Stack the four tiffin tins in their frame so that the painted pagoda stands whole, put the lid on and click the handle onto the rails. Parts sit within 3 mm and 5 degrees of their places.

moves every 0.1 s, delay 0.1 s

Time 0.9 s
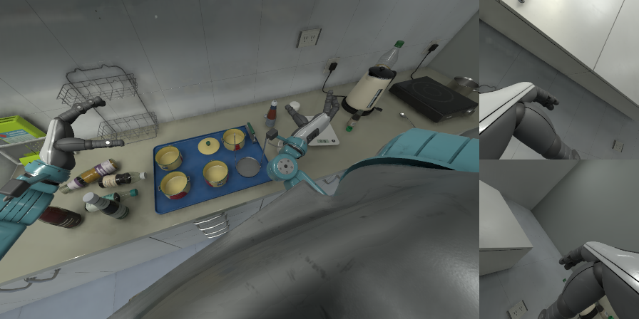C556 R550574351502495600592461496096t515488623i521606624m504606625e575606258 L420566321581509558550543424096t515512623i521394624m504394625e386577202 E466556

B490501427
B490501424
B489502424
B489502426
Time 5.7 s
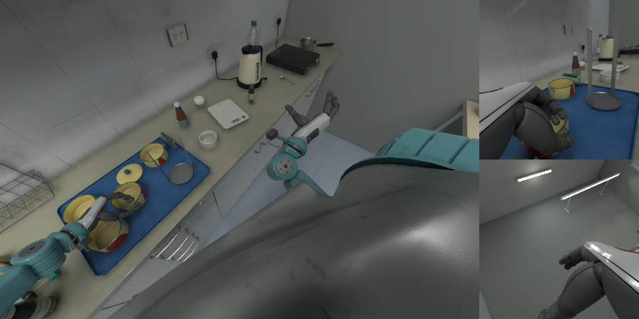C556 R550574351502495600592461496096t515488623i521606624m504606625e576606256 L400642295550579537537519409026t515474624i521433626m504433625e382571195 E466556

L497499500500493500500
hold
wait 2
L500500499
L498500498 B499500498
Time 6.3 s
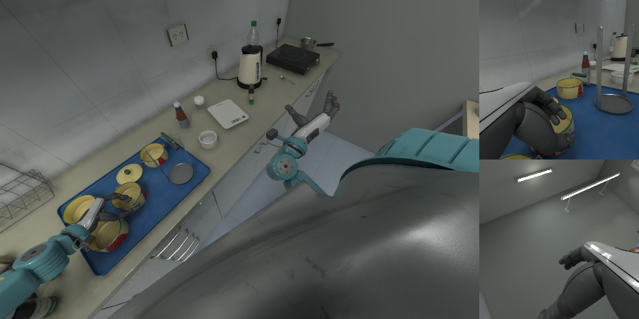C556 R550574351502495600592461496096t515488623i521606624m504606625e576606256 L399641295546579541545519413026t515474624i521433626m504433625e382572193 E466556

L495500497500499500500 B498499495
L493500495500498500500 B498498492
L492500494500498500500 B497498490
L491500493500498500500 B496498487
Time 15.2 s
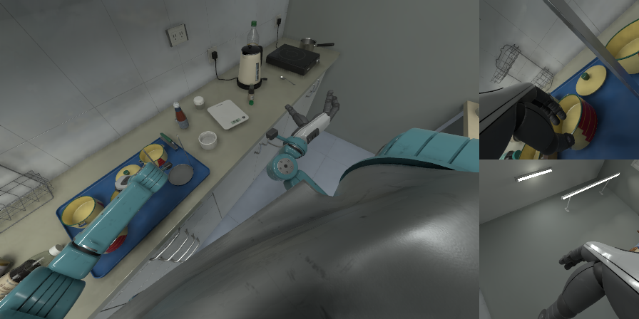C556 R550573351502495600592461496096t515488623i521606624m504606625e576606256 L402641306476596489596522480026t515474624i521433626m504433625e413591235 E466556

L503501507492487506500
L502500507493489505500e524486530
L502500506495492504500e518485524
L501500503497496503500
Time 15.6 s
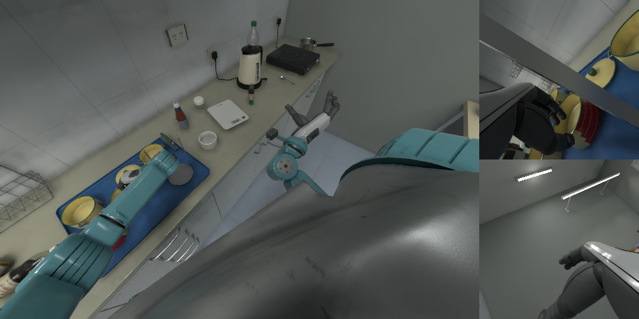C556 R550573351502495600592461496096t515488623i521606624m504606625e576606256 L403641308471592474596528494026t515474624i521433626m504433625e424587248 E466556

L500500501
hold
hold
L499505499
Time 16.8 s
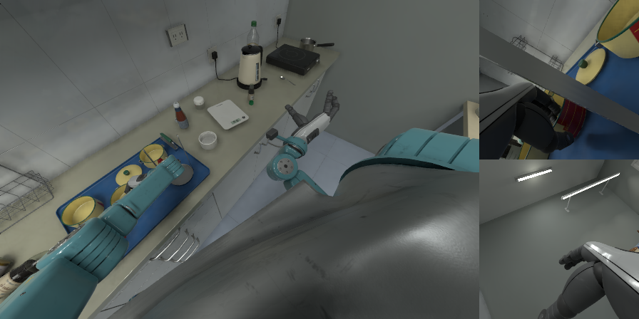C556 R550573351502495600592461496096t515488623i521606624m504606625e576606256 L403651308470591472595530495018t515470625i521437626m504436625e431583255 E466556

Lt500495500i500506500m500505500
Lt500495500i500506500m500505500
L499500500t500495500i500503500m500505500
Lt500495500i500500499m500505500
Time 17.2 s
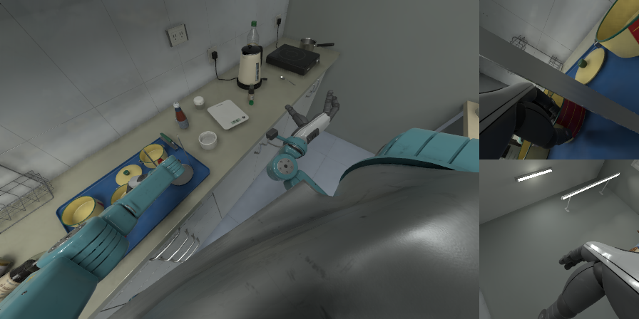C556 R550573351502495600592461496096t515488623i521606624m504606625e576606256 L403651308470591472595530495007t515464625i521443626m504442625e431583255 E466556

Lt500495500m500505500
Lt500499500m500505500
Lt501490496i499507498m500503498
Lt504471486i499520492m500509494
Lt507456472i498530484m501515490
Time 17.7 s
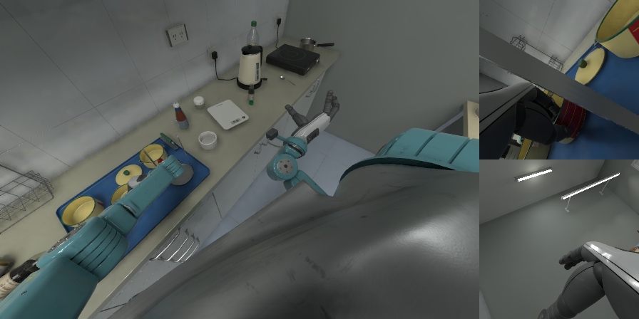C556 R550573351502495600592461496096t515488623i521606624m504606625e576606256 L403651308470591472595530495002t515461625i521444625m504446626e431583255 E466556

Lt507454468i496531481m501517489
Lt507454468i492527484m502519489
Li496529483
Lt509456469i497529482
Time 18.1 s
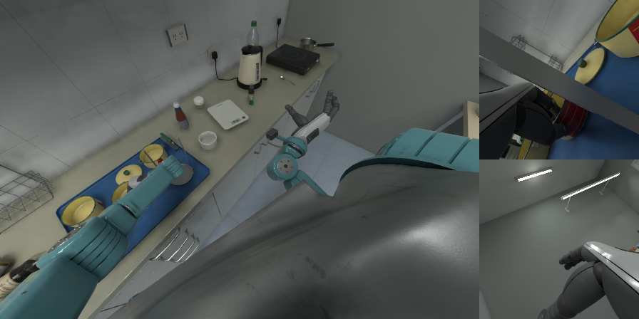C556 R550573351502495600592461496096t515488623i521606624m504606625e576606256 L403651308470591472595530495000t514458623i522447624m504445625e431583255 E466556

L500499500501499500500
L500494501
L500487501500500500500
L501474500e477491499
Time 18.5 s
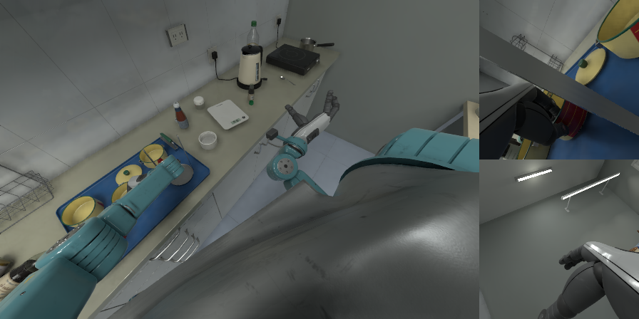C556 R550573351502495600592461496096t515488623i521606624m504606625e576606256 L403650308471592473595530496000t514458623i521447625m504445625e430583255 E466556

L501463499500502500500e467485500
L502455499500506500500e464483496
L505449500500510500500e462471499
L507448500500514501500e461455505
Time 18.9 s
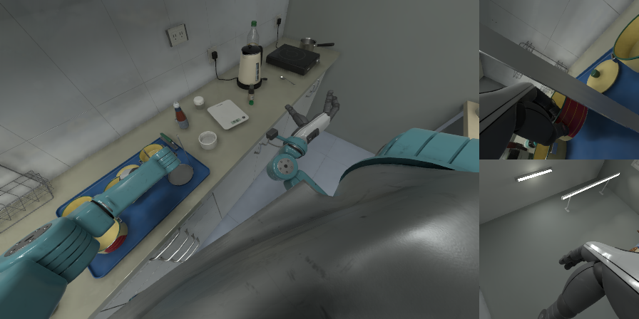C556 R550573351502495600592461496096t515488623i521606624m504606625e576606256 L403636309470592475595529492000t514458623i521447625m504445625e418578253 E466556

L508451499500517501500e465449506
L509456498499518501500t510457470i498530481m502520488e472455501
L510458498499518500500e479462499
L512461499500518500500e483463498
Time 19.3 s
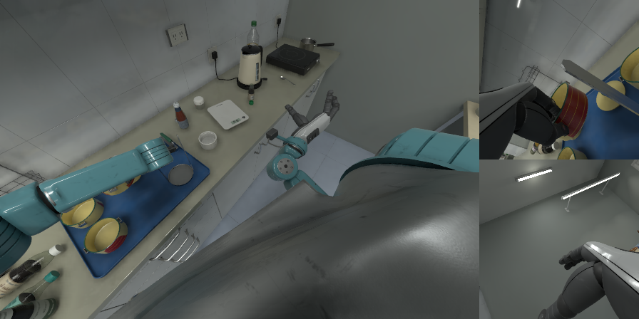C556 R550573351502495600592461496096t515488623i521606624m504606625e576606256 L406616309463592483590531470000t514458623i521447625m504445625e403560254 E466556

L513465500500519501500e487459500
L513468500500519501500e491458500
L514471500500518500500e494458499
L515474500500518500500e494466496
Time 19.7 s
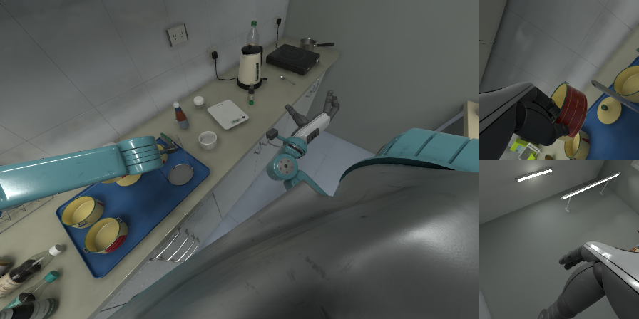C556 R550573351502495600592461496096t515488623i521606624m504606625e576606256 L411601309459591494578531447000t514458623i521447625m503445625e397543253 E466556

L515478500500518501500e495476495
L515480500500518501500e494482493
L515482500500518500500e494484492
L516485501501518500500
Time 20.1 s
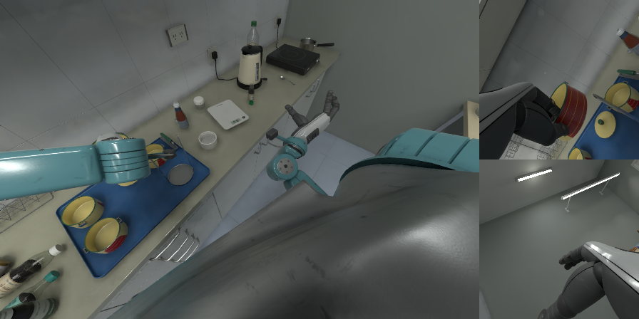C556 R550574351502495600592461496096t515488623i521606624m504606625e576606256 L418591309459591505561532428000t514458623i521447625m503445625e395531251 E466556

L515488501501518500500
L515490501501518500500
L514492501500518501500
L513495501500519501500
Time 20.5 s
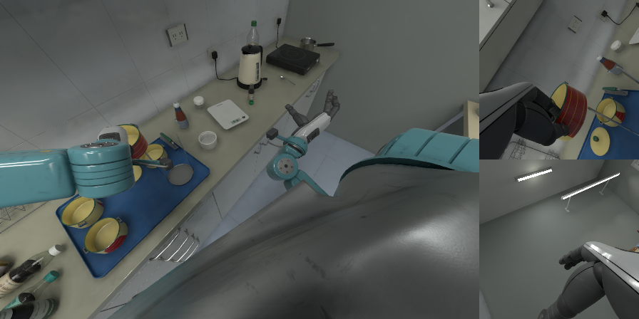C556 R550573351502495600592461496096t515488623i521606624m504606625e576606256 L424585310462591517540533414000t514458623i521447625m503445625e392526247 E466556

L513496501501519500500
L512498501501518500500
L511500501501518500500
L510502502501518500500
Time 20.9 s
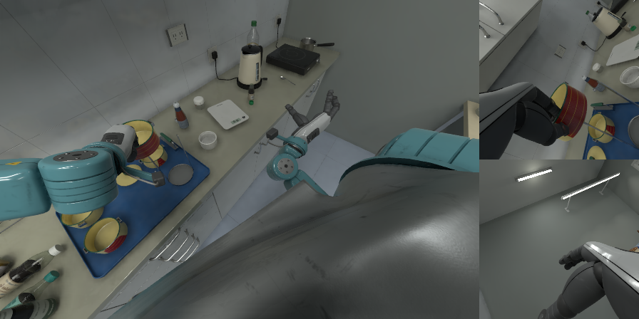C556 R550573351502495600592461496096t515488623i521606624m504606625e576606256 L430584311467590527515533407000t514458623i521447625m503445625e388525242 E466556

L509504502501519500500
L507506502500519500500
L506507502500519500500
L504508503501518500500e491501486
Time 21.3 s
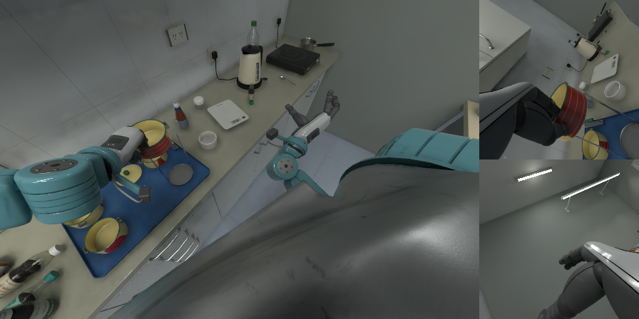C556 R550573351502495600592461496096t515488623i521606624m504606625e576606256 L434585312475590535489534406000t514458623i521447625m503445625e384526236 E466556

L503510503501517500500
L501510503501513500500
L500510502500508500500
L500506502500504500500
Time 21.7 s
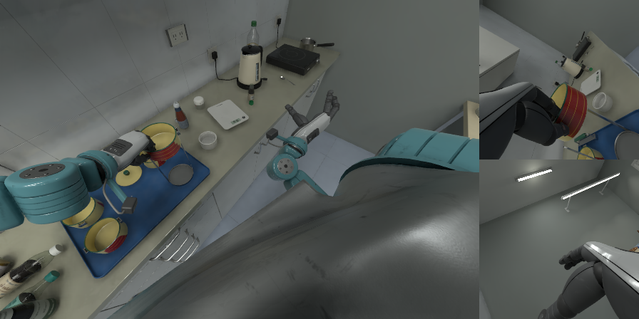C556 R550573351502495600592461496096t515488623i521606624m504606625e576606256 L436590314484590541467534412000t514458623i521447625m503445625e381528231 E466556

L500502501
Lt510457471i498531480m502520487
hold
L500500500
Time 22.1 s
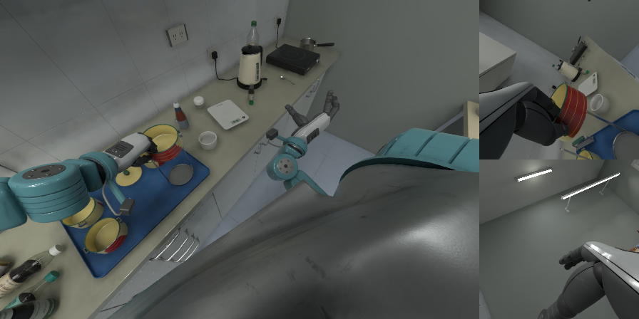C556 R550573351502495600592461496096t515488623i521606624m504606625e576606256 L436591314485590541464534413000t514458623i521447625m503445625e381529231 E466556

L497502504499496499500
L494505508498493499500
L491506512498492499500
L490507514499493499500
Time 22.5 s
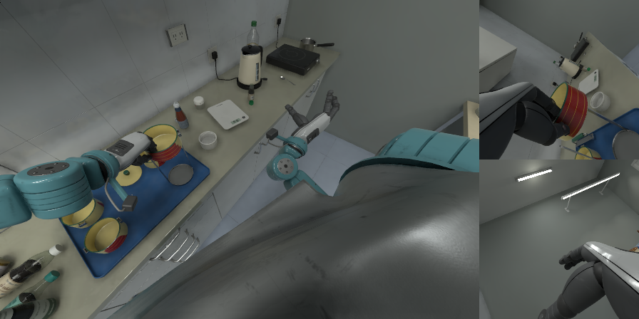C556 R550573351502495600592461496096t515488623i521606624m504606625e576606256 L434592316484591539469533411000t515458623i521447625m505445625e381529233 E466556

L490506515500496499500
L491507514
L494509509
L498513503e503507505
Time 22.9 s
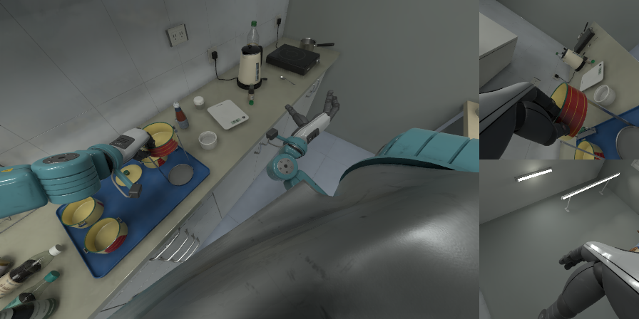C556 R550573351502495600592461496096t515488623i521606624m504606625e576606256 L430596322482591537475532409000t515458623i521447625m505445625e383531235 E466556

L500514500500500500500e503508505
L500514500
L500513500
L500511500
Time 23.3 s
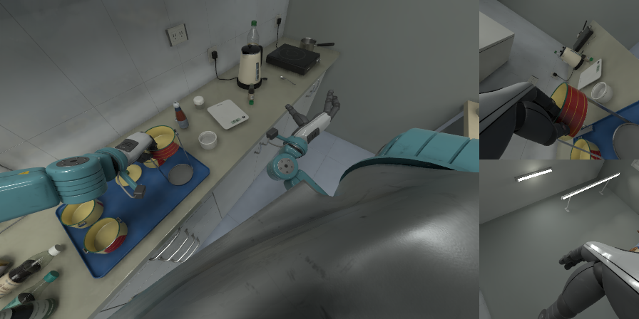C556 R550573351502495600592461496096t515488623i521606624m504606625e576606256 L430601322482591537475532409000t515458623i521447625m505445625e383534237 E466556

hold
L500502500
hold
hold
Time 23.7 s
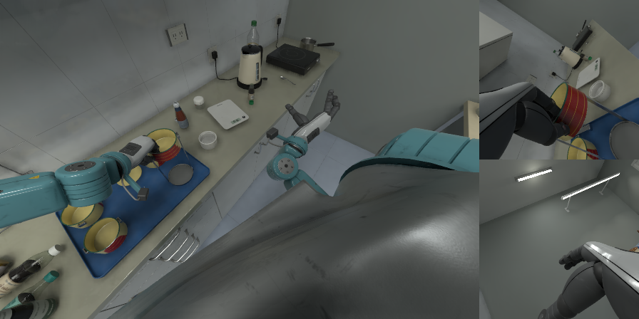C556 R550573351502495600592461496096t515488623i521606624m504606625e576606256 L430604323482591537475532409000t515458623i521447625m505445625e383537237 E466556

L500505499
L501513499
L500525500
L500535500e505525503
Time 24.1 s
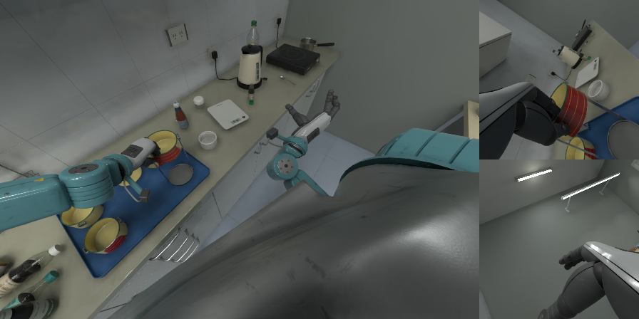C556 R550573351502495600592461496096t515488623i521606624m504606625e576606256 L430607322482591537475532409000t515458623i521447625m505445625e384539237 E466556

L500541500500499500500
L501543500
L501544500
L500543500e511532500
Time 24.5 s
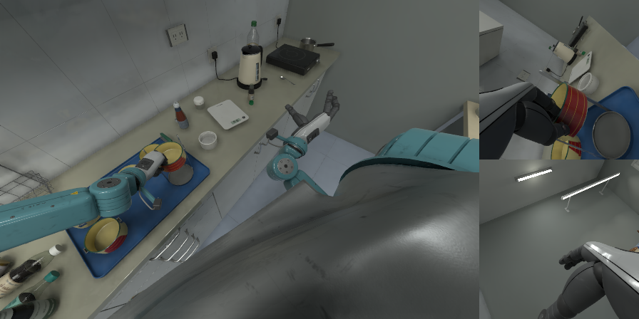C556 R550573351502495600592461496096t515488623i521606624m504606625e576606256 L430624323482591536476532408000t515458623i521447625m505445625e386552238 E466556

L500542500e512529501
L500540499
L500532499500499501500
L500522500t510458472
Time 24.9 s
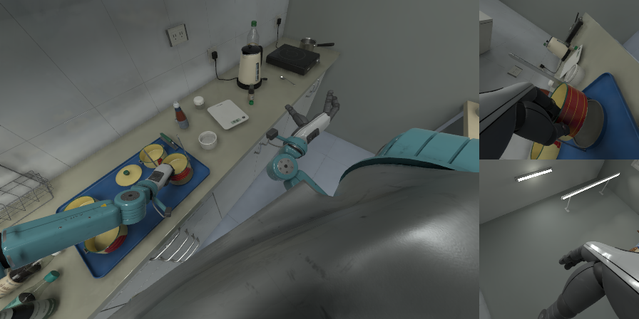C556 R550573351502495600592461496096t515488623i521606624m504606625e576606256 L430642323482591536476531408000t515458623i521447625m505445625e391565238 E466556

L500514500
L500510500t507466481i498525486m500516491
L500505500t502488495i499509496m500506497
Lt499500500i500499500m500499500
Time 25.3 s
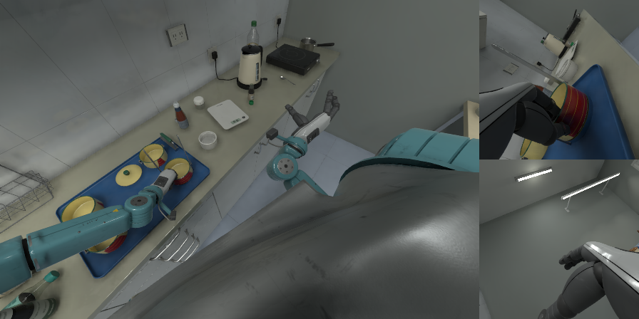C556 R550573351502495600592461496096t515488623i521606624m504606625e576606256 L430649323481591536476531408000t516458623i521447625m505445625e394571237 E466556

Lt499501500i500499500m500499500
Lt500501500i500498500m500498500
Lt500502500i500498500m500498500
Lt500506500i500495500m500495500
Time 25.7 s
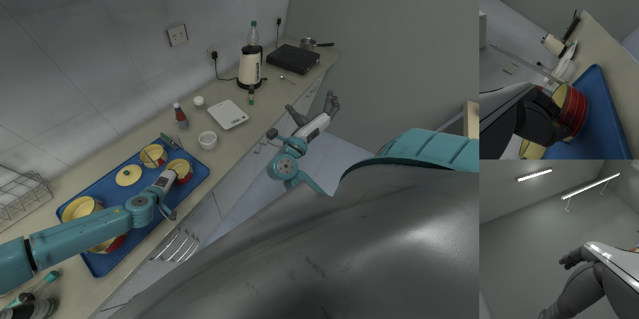C556 R550573351502495600592461496096t515488623i521606624m504606625e576606256 L430650323481591536476531408003t515461624i521444625m505443626e394571237 E466556

Lt500513500i500488500m500490500
Li500490500m499491500
Lt500508500
hold
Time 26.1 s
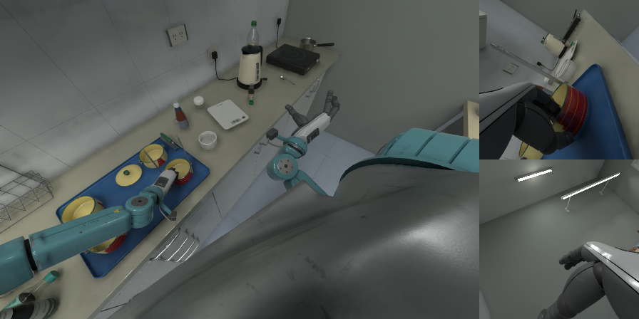C556 R550573351502495600592461496096t515488623i521606624m504606625e576606256 L430650323481591536476531408023t515472624i521434625m505434625e394571237 E466556

hold
hold
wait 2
L500494500
L500487500
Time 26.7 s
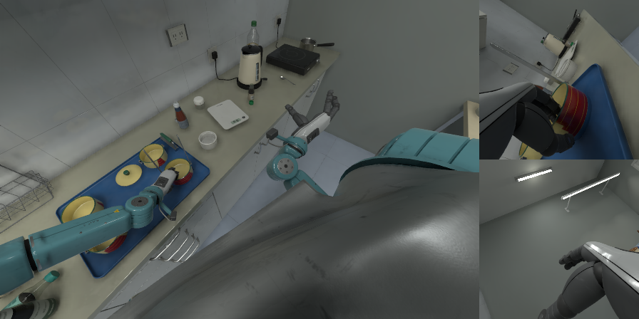C556 R550573351502495600592461496096t515488623i521606624m504606625e576606256 L430650323481591536476531408026t515474624i521433625m504433626e394571237 E466556

L500480499e492484502
L501477498500500499500e491482501
L500480490501496497500e490489493
L498485482501492494500
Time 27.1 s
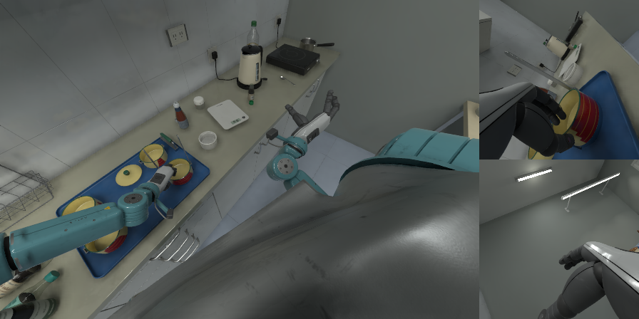C556 R550573351502495600592461496096t515488623i521606624m504606625e576606256 L430641322482591536477532408026t515474624i521433625m504432626e391566237 E466556

L494490476502489491500
L489492472503486490500
L484492469503485489500
L481493467503485489500e487503462
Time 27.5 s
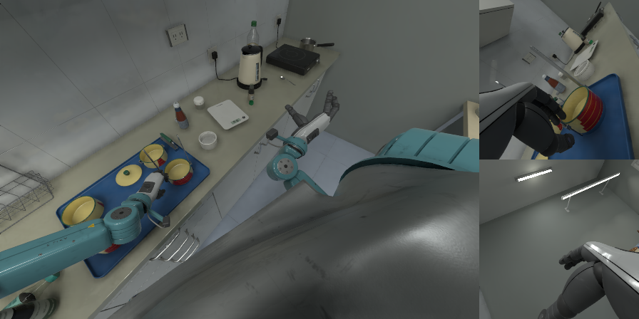C556 R550574351502495600592461496096t515488623i521606624m504606625e576606256 L427637311487592537498537407026t515474624i521433625m504432626e386567228 E466556

L478494465504486489500e487500460
L475495463504486489500e489499457
L473497462503485489500e491497455
L473498462503485489500e493494456
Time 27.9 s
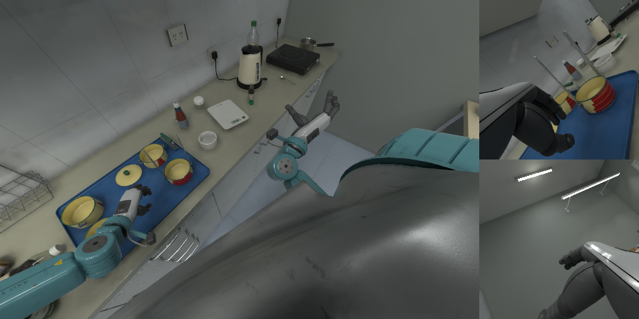C556 R550573351502495600592461496096t515488623i521606624m504606625e576606256 L417634296494592539524540411026t515474624i521433625m504432626e381567210 E466556

L473499463503486489500
L472500463503486489500
L473501465503485489500
L474503467503485489500
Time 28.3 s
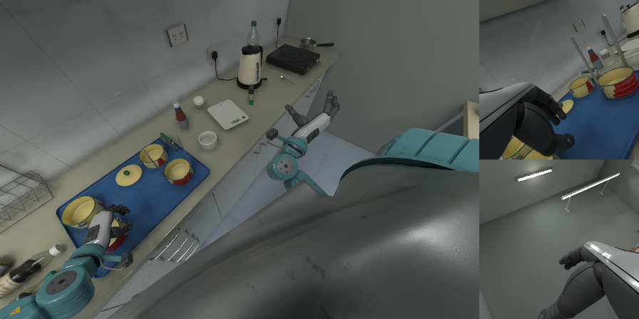C556 R550573351502495600592461496096t515488623i521606624m504606625e576606256 L406634280501590543548537421026t515474624i521433625m504432626e379564192 E466556

L476504471503485490500
L478506474503485490500
L482507478503486489500e501493487
L486509482503486489500
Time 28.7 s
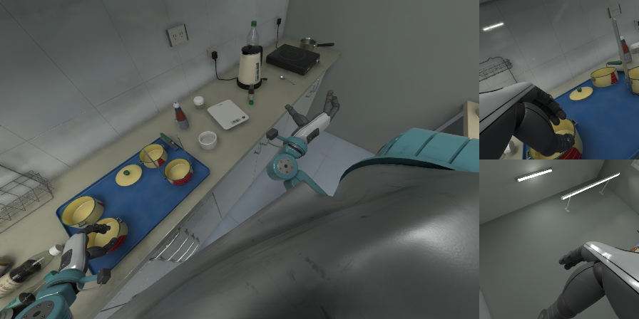C556 R550573351502495600592461496096t515488623i521606624m504606625e576606256 L396635268505588548570531436026t515474624i521433625m504432626e380561179 E466556

L490510488502489492500
L495510493501493495500
L498506497501496497500
hold
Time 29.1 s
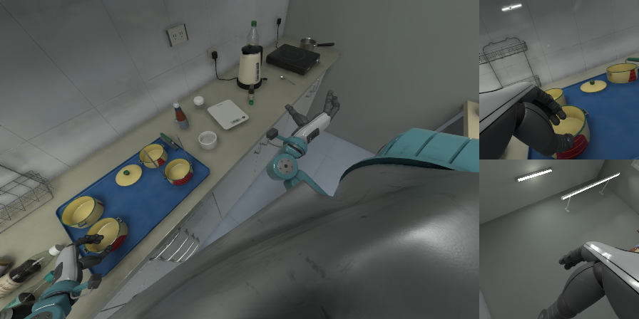C556 R550573351502495600592461496096t515488623i521606624m504606625e576606256 L393639264507586551581525447026t515474624i521433625m504432626e380560177 E466556

hold
L500506501
L500512501
L500518500
